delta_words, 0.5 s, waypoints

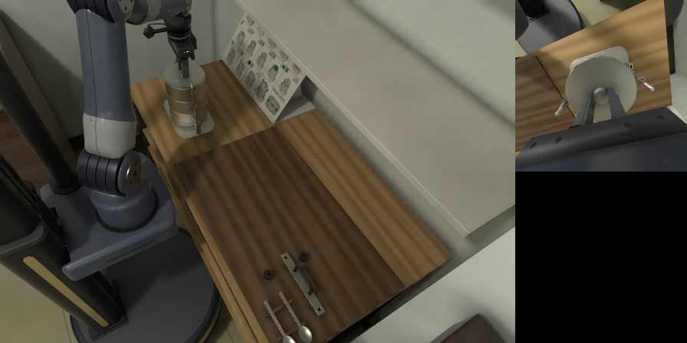R -186 712 913, -1 100 1, -44 -1 90, 27. Base. Camera 907, 5 80 59, 100 -7 0

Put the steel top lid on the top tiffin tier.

R down 1 tipaway 0 open 17 B500500500
